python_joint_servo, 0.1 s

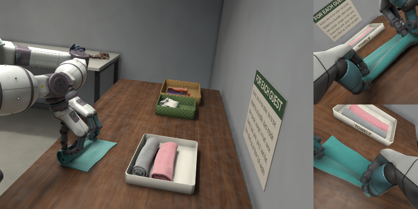R joints 136 51 -101 116 78 -74 74, 684 -143 861, -31 10 -95, 95 -7 -32, 0, tips 19 43 153, 30 63 155, 6 64 154. L joints 114 46 -88 129 34 -75 75, 687 43 828, 18 -4 -98, -95 23 -19, 19, tips 21 -38 153, 30 -78 155, 6 -77 155. Torso joints 292. Base. Camera 1093 -1069 1402, -10 94 -33, 99 14 9
right.servo_j([2.367, 0.888, -1.770, 2.033, 1.355, -1.295, 1.294])
right.gripper.move(0.000)
right.move_thumb(0.019, 0.043, 0.153)
right.move_index(0.030, 0.063, 0.155)
right.move_middle(0.006, 0.064, 0.154)
left.servo_j([1.989, 0.805, -1.530, 2.244, 0.596, -1.306, 1.304])
left.gripper.move(0.019)
left.move_thumb(0.021, -0.038, 0.153)
left.move_index(0.030, -0.078, 0.155)
left.move_middle(0.006, -0.077, 0.155)
torso.move(0.292)
base.move(0.000, 0.000, 0.000)

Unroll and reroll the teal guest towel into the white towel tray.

right.servo_j([2.367, 0.888, -1.770, 2.032, 1.356, -1.295, 1.293])
right.move_thumb(0.023, 0.059, 0.149)
right.move_index(0.029, 0.052, 0.151)
right.move_middle(0.007, 0.061, 0.153)
left.servo_j([1.988, 0.803, -1.530, 2.238, 0.598, -1.305, 1.301])
left.gripper.move(0.012)
left.move_thumb(0.022, -0.046, 0.151)
left.move_index(0.030, -0.073, 0.154)
left.move_middle(0.006, -0.074, 0.154)
